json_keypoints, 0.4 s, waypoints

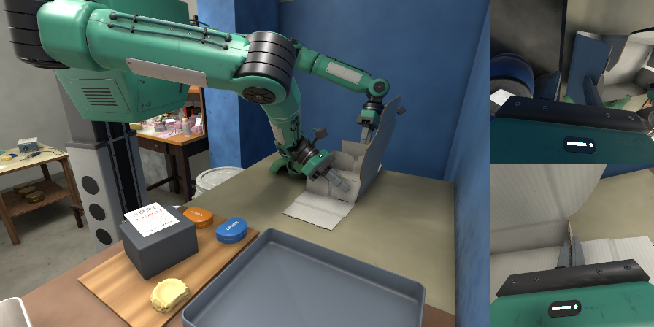R 630 78 51, 81 -26 -52, -31 -95 -1, 2. L 699 392 79, -13 -35 -93, -32 -87 38, 41. Base. Camera 579 -649 396, -30 88 -37, 95 31 -3
{"right": {"points": [532.4, 109.6, 113.1, 633.5, 88.6, 50.9, 626.5, 67.3, 50.7]}, "left": {"points": [715.0, 434.8, 190.0, 689.4, 366.0, 90.4, 709.0, 418.7, 67.5]}, "base": [0.0, 0.0, 0.000]}

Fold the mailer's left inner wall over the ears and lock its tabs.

{"right": {"points": [531.8, 108.8, 104.9, 633.2, 88.4, 42.8, 625.8, 65.7, 42.7]}, "left": {"points": [700.6, 392.2, 195.6, 671.8, 315.0, 99.7, 697.6, 384.1, 69.5]}, "base": [0.1, 0.2, 0.000]}
